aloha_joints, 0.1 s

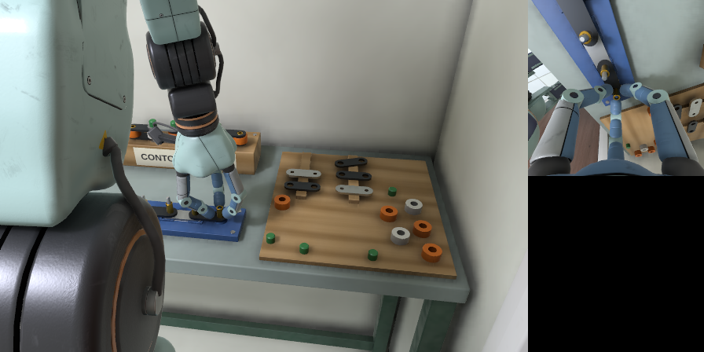R joints -5 21 130 -18 20 74, 363 7 889, 6 -9 -99, 62 -78 11, 15, tips 0 -14 146, 12 8 146, -16 9 146. Torso joints 285. Base. Camera -169 -153 1326, 81 13 -57, 15 -99 -1
[-0.081, 0.358, 2.276, -0.319, 0.346, 1.283, 0.11, 0.000, -0.014, 0.146, 0.012, 0.008, 0.146, -0.016, 0.009, 0.146, 0.285, 0.000, 0.000, 0.000]

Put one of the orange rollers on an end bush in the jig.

[-0.064, 0.336, 2.274, -0.254, 0.361, 1.143, 0.12, 0.000, -0.015, 0.146, 0.014, 0.009, 0.147, -0.014, 0.008, 0.146, 0.285, 0.000, 0.000, 0.000]
